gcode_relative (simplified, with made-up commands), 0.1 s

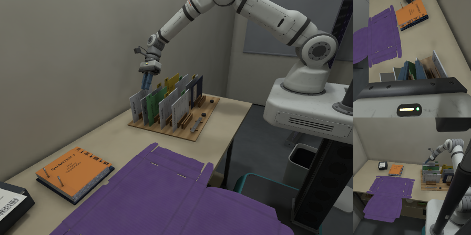R 693 264 211, -10 63 -77, 96 -15 -24, 17. Base. Camera 125 904 535, 46 -73 -51, -86 -51 -3

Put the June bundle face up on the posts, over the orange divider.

G91 G1 X2.6 Y-15.3 Z1.3 A-1.9 B-2.4 C2.6 S17.0
